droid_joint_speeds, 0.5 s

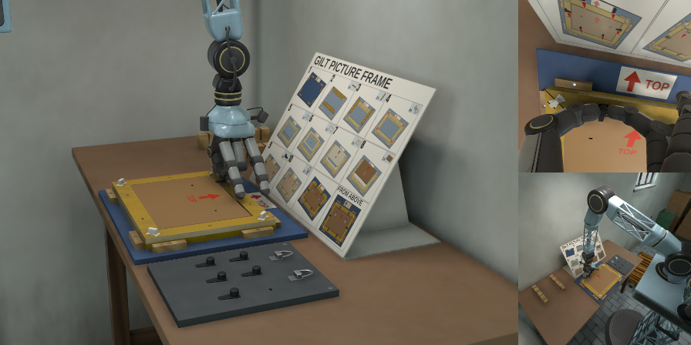R joints -8 65 -4 108 20 9 75, 624 51 33, -2 -1 -100, 4 -100 0, 9, tips 0 -19 158, 30 119 162, 0 13 160, -30 121 160. Torso joints 820. Base. Camera 26 -1308 538, 42 85 -31, 90 -45 0

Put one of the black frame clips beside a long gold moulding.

[0.00, 0.01, 0.00, 0.00, 0.00, 0.00, 0.00, 1.00, 0.000, -0.014, 0.006, 0.000, 0.000, 0.000, 0.000, 0.025, 0.014, 0.000, 0.002, -0.002, 0.000, 0.000, 0.000, 0.000]
